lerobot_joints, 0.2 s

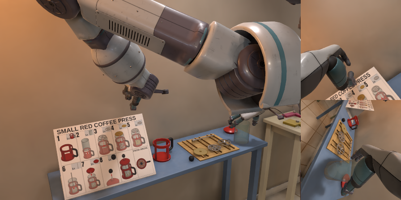R joints 34 56 -42 106 65 -39 -60, 667 -265 114, 59 -10 -80, 17 99 0, 116, tips 21 -10 153, 30 127 154, 6 126 155. L joints -19 122 -6 137 -4 -59 123, 572 413 346, 50 18 -85, -85 -9 -52, 12, tips 24 -35 133, 26 -81 135, 8 -54 93. Torso joints 565. Base. Camera -525 583 699, 93 -23 -29, -25 -97 -3
{"right_j1.pos": 34.0, "right_j2.pos": 56.0, "right_j3.pos": -41.8, "right_j4.pos": 106.1, "right_j5.pos": 65.2, "right_j6.pos": -38.8, "right_j7.pos": -60.3, "right_grip.pos": 98, "right_thumb_x.pos": 21.2, "right_thumb_y.pos": -10.4, "right_thumb_z.pos": 152.6, "right_index_x.pos": 29.9, "right_index_y.pos": 126.5, "right_index_z.pos": 154.3, "right_middle_x.pos": 5.8, "right_middle_y.pos": 126.3, "right_middle_z.pos": 154.5, "left_j1.pos": -18.5, "left_j2.pos": 122.2, "left_j3.pos": -5.7, "left_j4.pos": 137.0, "left_j5.pos": -3.7, "left_j6.pos": -59.0, "left_j7.pos": 123.3, "left_grip.pos": 10, "left_thumb_x.pos": 24.2, "left_thumb_y.pos": -35.3, "left_thumb_z.pos": 133.2, "left_index_x.pos": 26.0, "left_index_y.pos": -81.0, "left_index_z.pos": 135.1, "left_middle_x.pos": 8.3, "left_middle_y.pos": -54.2, "left_middle_z.pos": 93.4, "t1.pos": 565.2, "forward.pos": 0.0, "left.pos": 0.0, "turn_left.pos": 0.0}

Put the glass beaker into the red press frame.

{"right_j1.pos": 33.8, "right_j2.pos": 56.0, "right_j3.pos": -41.9, "right_j4.pos": 105.9, "right_j5.pos": 65.1, "right_j6.pos": -38.6, "right_j7.pos": -60.5, "right_grip.pos": 98, "right_thumb_x.pos": 21.4, "right_thumb_y.pos": -10.4, "right_thumb_z.pos": 152.6, "right_index_x.pos": 29.9, "right_index_y.pos": 126.6, "right_index_z.pos": 154.3, "right_middle_x.pos": 5.8, "right_middle_y.pos": 125.5, "right_middle_z.pos": 155.0, "left_j1.pos": -18.6, "left_j2.pos": 122.1, "left_j3.pos": -5.7, "left_j4.pos": 137.0, "left_j5.pos": -3.7, "left_j6.pos": -59.0, "left_j7.pos": 123.3, "left_grip.pos": 10, "left_thumb_x.pos": 24.1, "left_thumb_y.pos": -35.5, "left_thumb_z.pos": 133.0, "left_index_x.pos": 26.0, "left_index_y.pos": -80.9, "left_index_z.pos": 135.0, "left_middle_x.pos": 8.3, "left_middle_y.pos": -54.3, "left_middle_z.pos": 93.2, "t1.pos": 565.2, "forward.pos": 0.0, "left.pos": 0.0, "turn_left.pos": 0.0}
